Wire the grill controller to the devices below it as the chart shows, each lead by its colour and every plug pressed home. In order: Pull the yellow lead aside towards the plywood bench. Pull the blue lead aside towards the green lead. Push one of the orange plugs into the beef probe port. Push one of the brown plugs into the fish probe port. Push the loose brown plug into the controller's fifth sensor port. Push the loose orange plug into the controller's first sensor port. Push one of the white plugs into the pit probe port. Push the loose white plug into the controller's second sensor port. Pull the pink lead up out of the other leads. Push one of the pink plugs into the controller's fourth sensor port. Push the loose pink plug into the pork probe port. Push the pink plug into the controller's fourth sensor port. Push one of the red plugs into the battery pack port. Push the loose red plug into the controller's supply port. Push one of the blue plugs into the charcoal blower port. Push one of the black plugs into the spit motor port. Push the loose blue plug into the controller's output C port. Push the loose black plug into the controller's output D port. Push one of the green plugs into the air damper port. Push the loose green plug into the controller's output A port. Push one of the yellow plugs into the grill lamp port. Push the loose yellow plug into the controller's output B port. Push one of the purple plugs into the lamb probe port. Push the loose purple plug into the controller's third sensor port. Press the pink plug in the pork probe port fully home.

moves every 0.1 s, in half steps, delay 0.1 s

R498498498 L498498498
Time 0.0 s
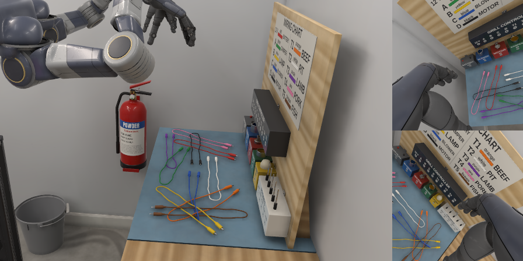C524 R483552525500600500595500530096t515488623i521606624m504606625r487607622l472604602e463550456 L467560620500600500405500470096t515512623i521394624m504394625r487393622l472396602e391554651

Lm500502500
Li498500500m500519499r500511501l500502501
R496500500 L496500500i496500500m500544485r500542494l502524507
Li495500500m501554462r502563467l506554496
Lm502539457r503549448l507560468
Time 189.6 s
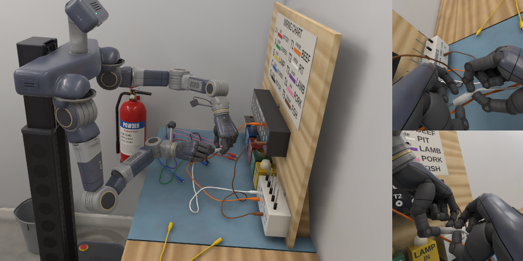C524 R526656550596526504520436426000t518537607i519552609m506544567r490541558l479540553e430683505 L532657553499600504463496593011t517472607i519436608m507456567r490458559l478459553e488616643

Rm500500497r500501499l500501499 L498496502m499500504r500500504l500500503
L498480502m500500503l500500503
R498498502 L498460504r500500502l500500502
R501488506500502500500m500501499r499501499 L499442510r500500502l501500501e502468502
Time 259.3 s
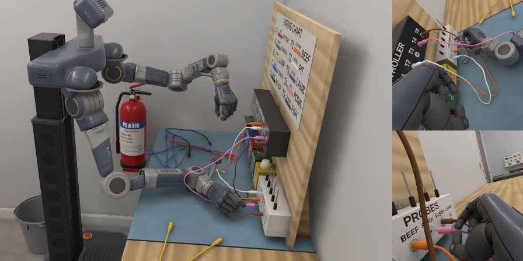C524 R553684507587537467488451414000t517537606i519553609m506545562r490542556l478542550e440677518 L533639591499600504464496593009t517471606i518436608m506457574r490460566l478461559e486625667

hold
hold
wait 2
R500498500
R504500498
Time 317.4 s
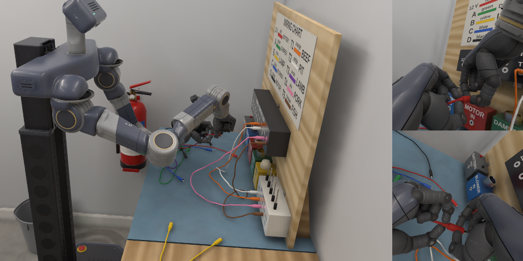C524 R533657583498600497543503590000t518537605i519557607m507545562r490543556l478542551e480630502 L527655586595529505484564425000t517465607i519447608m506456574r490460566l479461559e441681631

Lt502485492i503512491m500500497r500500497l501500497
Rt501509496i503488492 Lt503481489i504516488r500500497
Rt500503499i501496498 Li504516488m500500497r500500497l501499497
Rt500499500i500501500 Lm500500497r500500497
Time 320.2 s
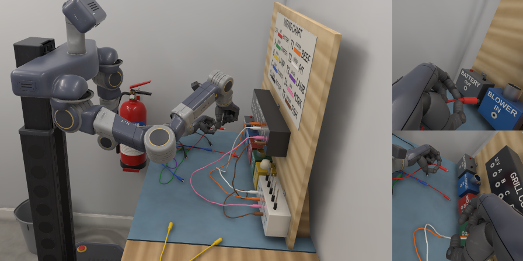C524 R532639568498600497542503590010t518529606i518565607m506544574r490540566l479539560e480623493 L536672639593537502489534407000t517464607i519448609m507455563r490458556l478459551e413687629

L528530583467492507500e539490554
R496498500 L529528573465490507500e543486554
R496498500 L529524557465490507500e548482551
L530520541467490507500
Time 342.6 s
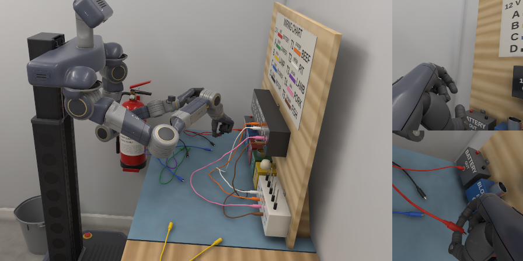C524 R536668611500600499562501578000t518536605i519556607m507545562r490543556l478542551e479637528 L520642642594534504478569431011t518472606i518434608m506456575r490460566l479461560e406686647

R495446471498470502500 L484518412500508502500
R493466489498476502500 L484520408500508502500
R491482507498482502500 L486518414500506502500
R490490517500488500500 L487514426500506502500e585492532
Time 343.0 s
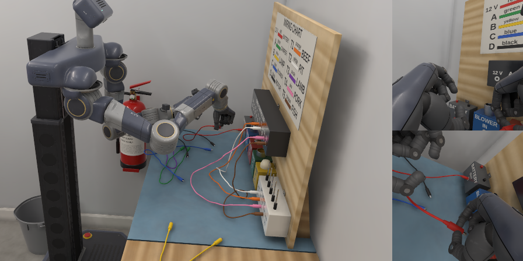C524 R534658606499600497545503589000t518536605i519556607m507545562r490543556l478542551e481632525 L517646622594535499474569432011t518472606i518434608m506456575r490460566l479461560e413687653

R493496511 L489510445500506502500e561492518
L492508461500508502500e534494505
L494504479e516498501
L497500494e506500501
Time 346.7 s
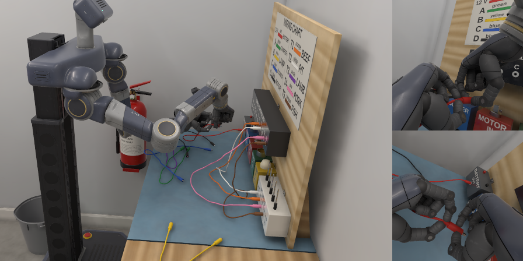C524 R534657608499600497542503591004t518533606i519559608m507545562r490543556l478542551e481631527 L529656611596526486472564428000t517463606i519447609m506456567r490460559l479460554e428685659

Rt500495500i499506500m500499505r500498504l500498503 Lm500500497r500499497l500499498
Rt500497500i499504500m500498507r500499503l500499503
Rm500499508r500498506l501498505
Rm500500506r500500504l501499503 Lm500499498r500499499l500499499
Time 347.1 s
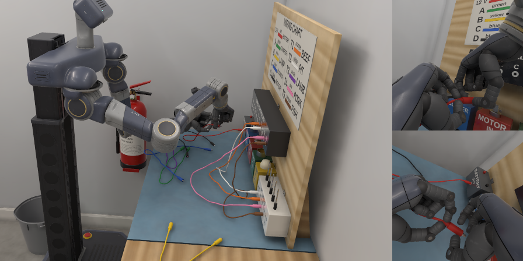C524 R534657608499600497542503591010t518529606i518564607m507543568r490542559l478541553e481631527 L529656611595526486472564428000t517463606i519447609m506456565r490459557l478459552e428685659

R498496500m499500505r500500504l500500502
R499482494r500500502l500500502
R497464484r500500502 L498496502
R496456461r500500502l500500502 L501488508500498500500
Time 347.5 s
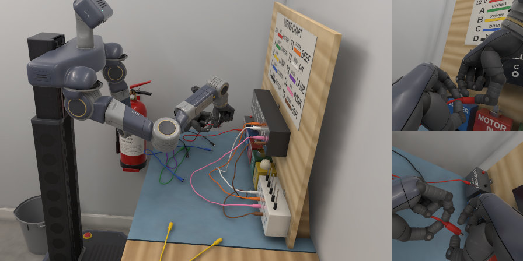C524 R534654607499600497542503591010t518529606i518564607m506543574r490541564l478540557e481630526 L529655611595526486472564428000t517463606i519447609m506455563r490458556l478458551e428685659

R495454441e494480461 L504478518500494500500e523492508
R497462423r500499501e489484451 L513462529502488500500
R496468411r500499501l501500501 L523450538502482498500
R497476407 L536442546502476498500
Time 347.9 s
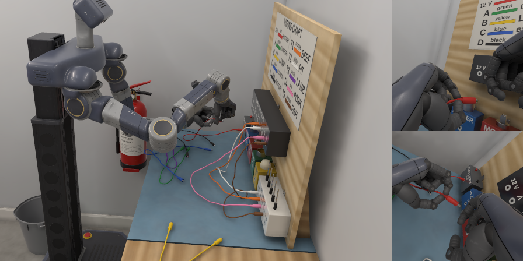C524 R533645593499600497542503591010t518529606i518564607m506543574r490541566l478540558e480626518 L531649617596526492477565427000t517463606i519447609m506455563r490458556l478458551e432683660

R497480405l501499501 L550438547504470500500
R495484405e475498449 L563448536504466500500
R495486405e472498451 L568464522504464498500
R495488405e472500455 L565478510504468498500
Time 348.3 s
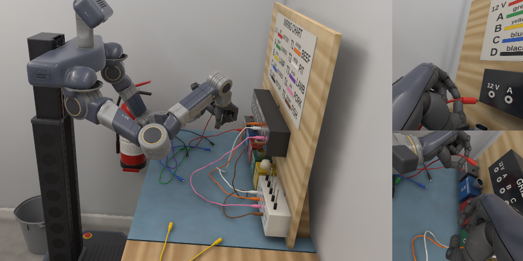C524 R533641569499600497542503591010t518529606i518564607m506543574r490540566l479539560e472627504 L546637627595525519497567426000t517463606i519447609m506455563r490458556l478458551e456673657

R495492407e474498459 L560488504502474500500
R494492411 L548494500500486500500
R495492421 L536496501
R496496437 L518498504
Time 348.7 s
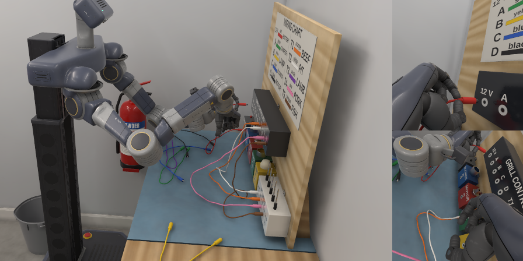C524 R532640551499600498542503591010t518529606i518564607m506543574r490540566l479539560e467627497 L556636627592524530506568427000t517463606i519447609m506455563r490458556l478458551e465666651

R496496453 L504498502
R496496476
hold
hold
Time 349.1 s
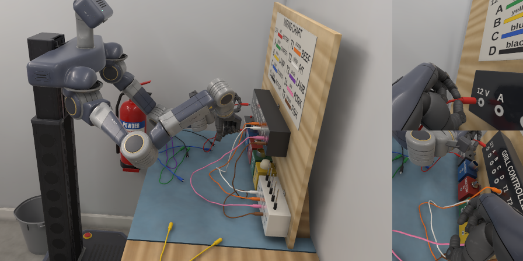C524 R531639543499600498542503591010t518529606i518564607m506543574r490540566l479539560e464628493 L558636627592525530506568427000t517463606i519447609m506455563r490458556l478458551e466665651

hold
hold
hold
R497500506
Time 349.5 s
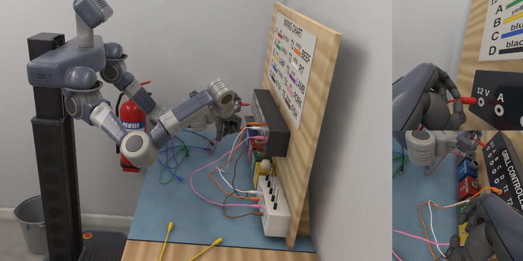C524 R531639543499600497542503591010t518529606i518564607m506543574r490540566l479539560e464628493 L558636627592525530506568427000t517463606i519447609m506455563r490458556l478458551e466665651

L496500504
hold
L498498502
hold
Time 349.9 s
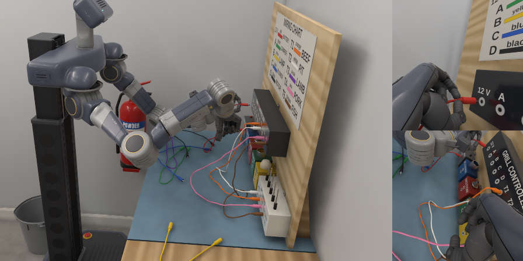C524 R531639543499600497542503591010t518529606i518564607m506543574r490540566l479539560e464628493 L558636627592525530506568427000t517463606i519447609m506455563r490458556l478458551e466666651

L498498502
hold
hold
hold
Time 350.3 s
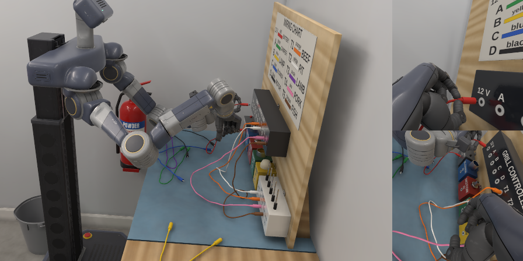C524 R531639543499600497542503591010t518529606i518564607m506543574r490540566l479539560e464628493 L558636627592525530506568427000t517463606i519447609m506455563r490458556l478458551e466666651

hold
hold
hold
hold
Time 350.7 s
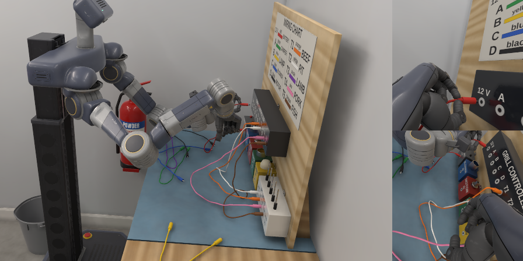C524 R531639543499600497542503591010t518529606i518564607m506543574r490540566l479539560e464628493 L558636627592525530506568427000t517463606i519447609m506455563r490458556l478458551e466666651

hold
hold
hold
L500498502
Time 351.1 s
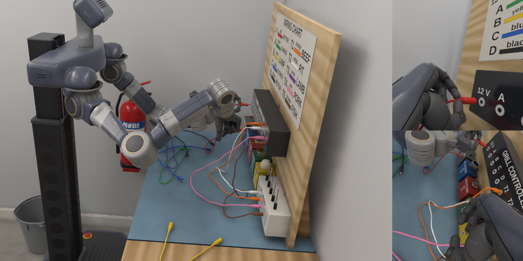C524 R531639543499600497542503591010t518529606i518564607m506543574r490540566l479539560e464628493 L558636627592525530506568427000t517463606i519447609m506455563r490458556l478458551e466666651

L504500502
L508502503
L508502503
L508500503
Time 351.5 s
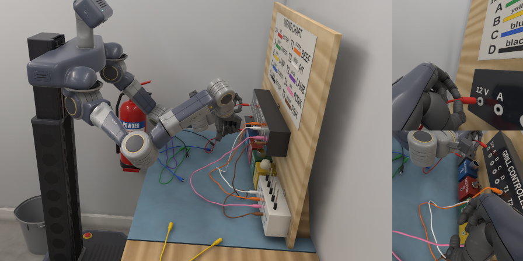C524 R531639543499600497542503591010t518529606i518564607m506543574r490540566l479539560e464628493 L560636627592525530506568427000t517463606i519447609m506455563r490458556l478458551e467665650

L506498503
L504498502
L502496502
L502496500
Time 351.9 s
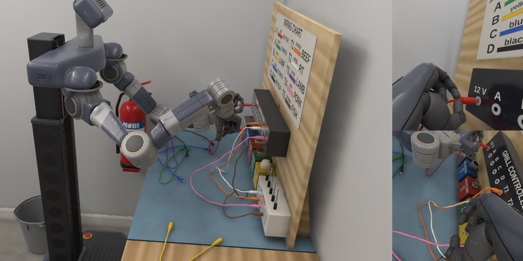C524 R531639543499600497542503591010t518529606i518564607m506543574r490540566l479539560e464628493 L561636628592525530506568427000t517463606i519447609m506455563r490458556l478458551e467665650

L504496500
L506498501e510490501
hold
hold
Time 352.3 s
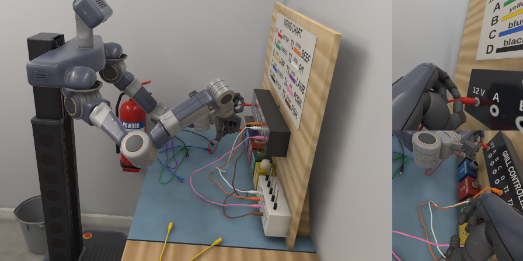C524 R531639543499600497542503591010t518529606i518564607m506543574r490540566l479539560e464628493 L561636627592524530506568427000t517463606i519447609m506455563r490458556l478458551e468664650

L504500502
hold
hold
L506500503
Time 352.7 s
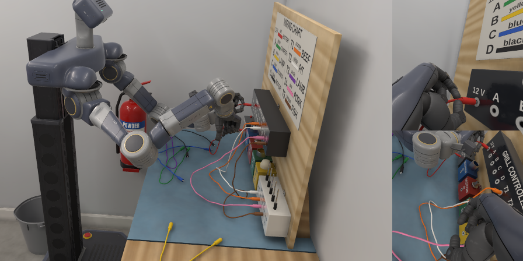C524 R531639543499600497542503591010t518529606i518564607m506543574r490540566l479539560e465628494 L561636627592525530506568427000t517463606i519447609m506455563r490458556l478458551e468663650

L512500501
L516500499
L520502500
L524502502
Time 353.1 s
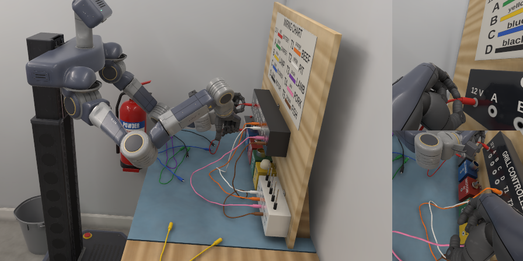C524 R531639543499600497542503591010t518529606i518564607m506543574r490540566l479539560e465628494 L562635627592524530506568427000t516463606i519446609m506455563r490458556l478458551e469663650

L526504502
L522502500
hold
hold
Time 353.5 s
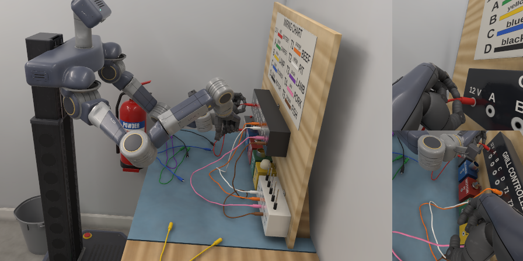C524 R531639544499600497542503591010t518529606i518564607m506543574r490540566l479539560e465628494 L564636627592524530507567426000t516463605i519446608m506455563r490458556l478458551e470662649

L508502503t504483491i504519488r499499500
L498500504t503489494i503511492m500501503r500500502l500500501
L498500504t502500499i500498498m500501504r500501504l501501503
Lt501507502i499490499m500501510r500502508l501502505
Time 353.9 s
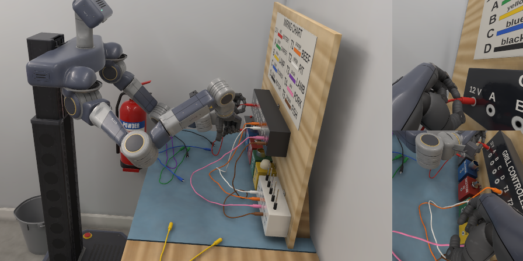C524 R532640543499600497542503591010t518529606i518564607m506543574r490540566l479539560e465628494 L563636627592524530506568427000t516463605i519446608m506455564r490458557l478458552e469663649

Lt501509503i498489500m500501509r500501505
L496496502i499491501m500500508
L488490497t500503500i499497501m500500506r500500502l500500502
L479484492502500500500t500500499m500499505
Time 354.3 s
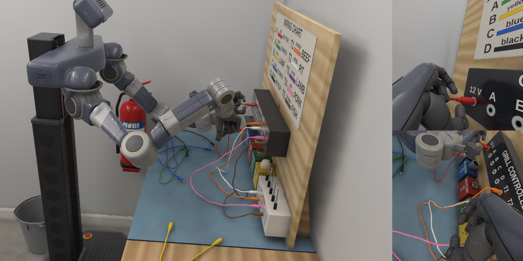C524 R531639543499600497542503591010t518529606i518564607m506543574r490540566l479539560e465628493 L563636627592525530506568427010t517471608i517435608m506457573r490459563l479460556e469663650

L469478489512502501500i500501500m500499504r500500502l500500502
L459474486524508502500m500499500e487510527
L439468482531516507500m500500498r500500501l500500501e474520544
L422468479533524511500e460532546
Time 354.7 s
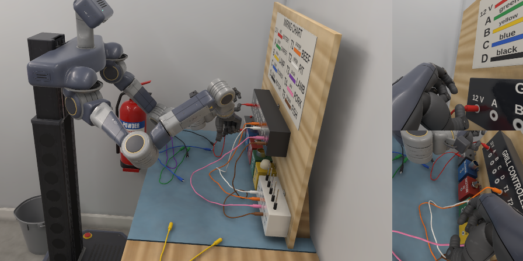C524 R532639543499600497542503591010t518529606i518564607m506543574r490540566l479539560e464628493 L556631624593523529501576436010t517471607i517435608m506456576r490460566l478460559e467665652

L404486475521526514500e447542535
L396508474505524513500t500501500i500499500m500500499e436544520
L398534472491522511500e429546507
L406552473483518510500e422544499
